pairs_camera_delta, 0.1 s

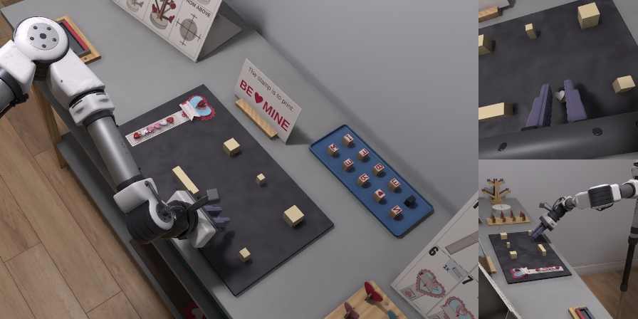R -41 121 1118, 51 6 86, 60 69 -41, 19. Base. Camera 1040, 9 -56 -82

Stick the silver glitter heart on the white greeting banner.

position x=+0 y=+0 z=+0 grip=-11 | base forward=+0 left=+0 turn_left=+0.0
